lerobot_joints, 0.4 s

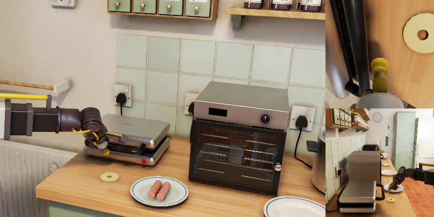R joints 96 83 39 55 31 -62 -164, 72 -647 83, 41 -42 -81, -73 38 -57, 40. Torso joints 715. Camera -1077 -229 638, 83 -46 -30, -47 -88 4
{"j1.pos": 95.8, "j2.pos": 83.4, "j3.pos": 39.1, "j4.pos": 54.5, "j5.pos": 30.8, "j6.pos": -62.3, "j7.pos": -164.3, "grip.pos": 100, "t1.pos": 715.0}

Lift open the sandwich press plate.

{"j1.pos": 94.5, "j2.pos": 80.5, "j3.pos": 48.5, "j4.pos": 63.9, "j5.pos": 34.2, "j6.pos": -58.0, "j7.pos": -166.1, "grip.pos": 100, "t1.pos": 715.0}
